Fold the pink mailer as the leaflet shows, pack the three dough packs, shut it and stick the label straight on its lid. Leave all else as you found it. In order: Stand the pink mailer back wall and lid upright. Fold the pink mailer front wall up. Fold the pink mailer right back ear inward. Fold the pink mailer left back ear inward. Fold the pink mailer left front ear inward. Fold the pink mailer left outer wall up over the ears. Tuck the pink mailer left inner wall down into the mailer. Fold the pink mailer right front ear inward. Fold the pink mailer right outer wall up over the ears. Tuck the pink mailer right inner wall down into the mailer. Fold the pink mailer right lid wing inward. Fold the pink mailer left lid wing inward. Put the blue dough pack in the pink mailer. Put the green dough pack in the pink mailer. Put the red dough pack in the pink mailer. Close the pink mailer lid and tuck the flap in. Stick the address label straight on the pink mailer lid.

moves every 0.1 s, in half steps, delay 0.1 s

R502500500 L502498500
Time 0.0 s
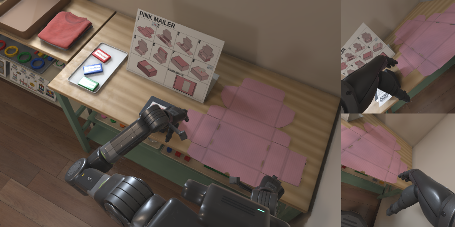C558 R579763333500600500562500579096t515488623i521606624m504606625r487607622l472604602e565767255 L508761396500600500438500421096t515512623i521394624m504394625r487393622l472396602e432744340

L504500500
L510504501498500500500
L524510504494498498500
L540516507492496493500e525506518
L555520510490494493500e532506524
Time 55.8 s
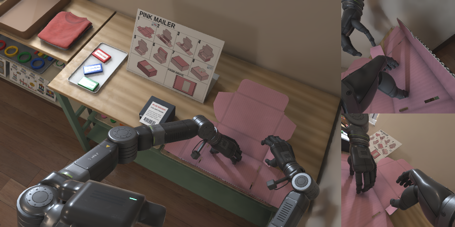C558 R593768375483588544482453586058t515511625i521583626m504583626r487583622l472587609e564752272 L557792381509598516410501544083t515502624i521404625m504404625r488403622l473403606e463723360

R506496506485472483500t500487500i500512500m500512500r500514500l500509496
R504496506485472485500 Lt504493501
R504496506485472485500
R504496506487472483500
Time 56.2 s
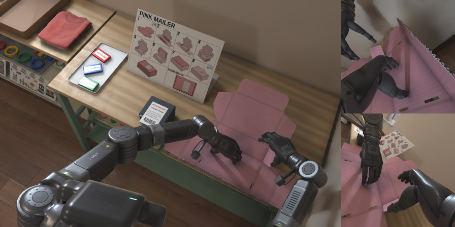C558 R594768376487594532460466585088t515495625i521598626m504598626r487599622l473595607e571744278 L557792381509598516410501544083t515502624i521404625m504404625r488403622l473403606e463723360

R503496508487470483500
R504496506485470483500
R501496508485472483500
R502498506485472483500
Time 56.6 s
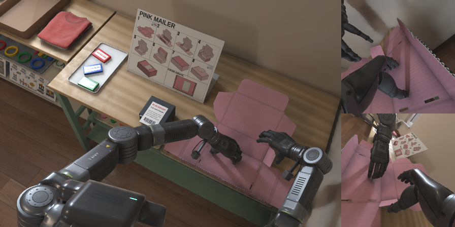C558 R595767376493598520439480577088t515495625i521598626m504598626r487599622l473595607e575735286 L557792381509598516410501544083t515502624i521405625m504404625r488403622l473403606e463723360

R502498506485472485500
R504496506485472483500
R504498506487474483500 Li503505501
R502514504493484489500 Lt504492501
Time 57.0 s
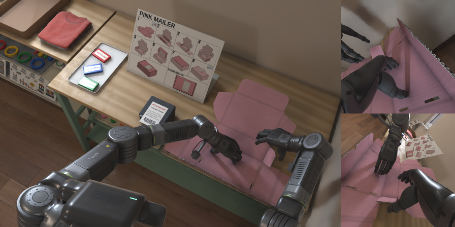C558 R596767377502599510423495564088t515495625i521598626m504598626r487599622l473595607e577724294 L557792381509598516410501544083t515502624i521405625m504404625r488403622l473403606e463723360

R500532502
R500544500
R500544500
R500544500
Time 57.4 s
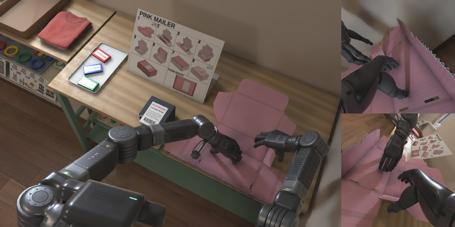C558 R597773377504600508420499560088t515495625i521598626m504598626r487599622l473595607e575721298 L557792381509598516410501544083t515502624i521404625m504404625r488403622l473403606e463723360

R500542502
R500526502
hold
hold
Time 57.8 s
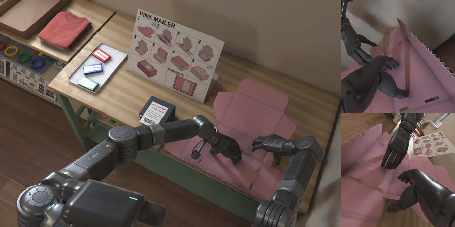C558 R597780377504600508420499561088t515495625i521598626m504598626r487599622l473595607e574720300 L557792381509598516410501544083t515502624i521404625m504404625r488403622l473403606e463723360

Lt504492502
hold
Lt504491502
Rt502513500i500493501m500502500r500489501l496500500 Li502505501
Rt503524502i501485502r499485501l495496502 Lt504492501
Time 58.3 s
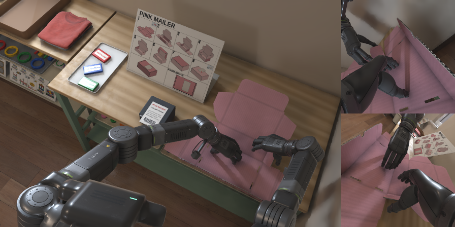C558 R597780377504600508420499561088t515495625i521598626m504598626r487599622l473595607e574720300 L557792381509598516410501544082t515502625i521405625m504404625r488403622l473403606e464723360

Rt503530501i503485501r497485501
Rt502526500i503485501r498485499 Lt504493500i502504501
Rt503525497i501485499r499485498l500499500
Rt503525495i500485499r501486498 Lt504494501
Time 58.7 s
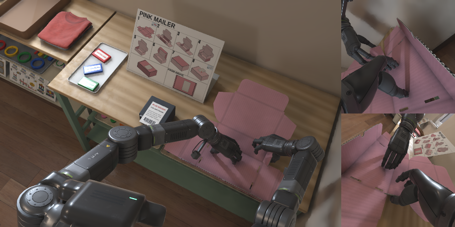C558 R597780377504600508420499561051t518524626i524581627m504600626r485581623l468591609e574720300 L557792381509598516410501544082t515502625i521404625m504404625r488403622l473403606e464723360

Rt503527492i499485498r502486497l501497501 Lt504494501
Rt502527490i499486497r502487496l501495501
Rt500519491i498486496r502487495 Lt504494501
Rt498509495i498486495r502487495l500498500
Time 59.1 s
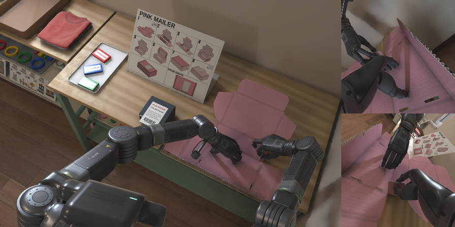C558 R597780377504600508420499561016t521551621i523564626m504600626r486565620l469588610e574720300 L557792381509598516410501544083t515502625i521404626m504404625r488403622l473403606e463723360

Rt496498499l501497500 Lt504495501
Rt494491501l501496500
Rt492489500l501495500
Rt493493499l501495500
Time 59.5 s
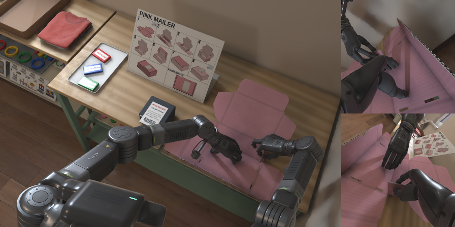C558 R596780377504600508420499560020t519544622i522557624m504600626r487560619l470582610e574720300 L557792381509598516410501544083t515502625i521404626m504404625r488403622l473403606e464723360

R500500502500500500500t495503497i499495498r501494497l501495500
R500500502t498506498l502496500
R498500498498500498500r501494497l501496499 Lt504495500
R491502485499498490500t500506499i500495498r501493496 Lt504496500
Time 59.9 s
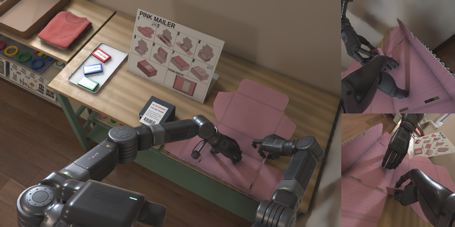C558 R596780377504600508420499560024t512536622i521550621m504600626r488554616l472576610e574720300 L557792381509598516410501544083t515502625i521405626m504404625r488403622l473403606e464723360

R484508475499496486500i499493496r501492496 Li502503501
R480512470499496484500t501507498i499492496r500493496
R480518472497498484500t502508498i499493496
R480524472497498484500 Lt504496501
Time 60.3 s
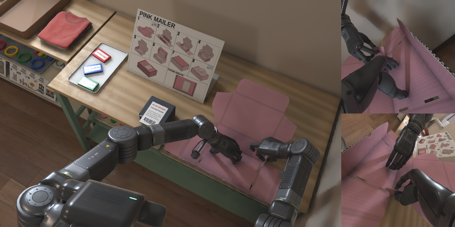C558 R594781374513599508419506558024t510535623i520547619m504600626r489551614l472574609e574731292 L557792381509598516410502544083t515502624i521404626m504404625r488403622l473403606e463723360

R482530475497498484500
R484532479497498484500
R487534483497498484500 Li503503500
R493532489497498488500r500497498
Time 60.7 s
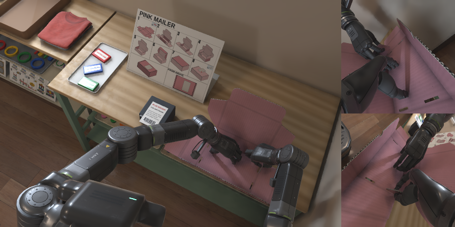C558 R591785369525596508419517557024t510534623i519546619m504600626r488548613l472574609e573739283 L557792381509598516410501544083t515502624i521404626m504404625r488403622l473403606e463723360

R496532494r501496497
R500532498496502498500r501495496
R500534498496502498500r501494496l500501501
R502534500496502498500t502511497i500498499
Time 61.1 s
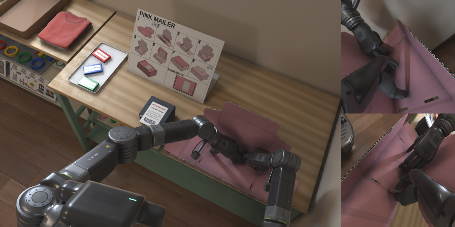C558 R589789367531595507420522556024t510533624i520544618m504600626r489546610l474573609e572742281 L557792381509598516410501544083t515502624i521404625m504404625r488403622l473403606e464723360

R502536498492502495500t502512497l498503501 Lt505496501
R504532498489504491500
R504530498487504489500 Li504504501
R504530498487504489500m501502502r501495496l497502499 Lt506496501
